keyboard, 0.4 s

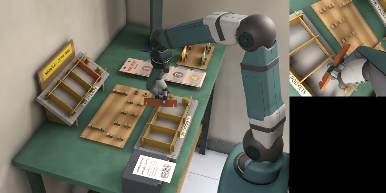R 79 838 1036, 58 81 -9, -80 58 15, 0, tips 40 59 113, 20 47 122, 6 32 98. Camera 926, 0 63 78, 100 0 0

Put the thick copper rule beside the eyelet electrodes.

> d50 f4 w23 k1 e17
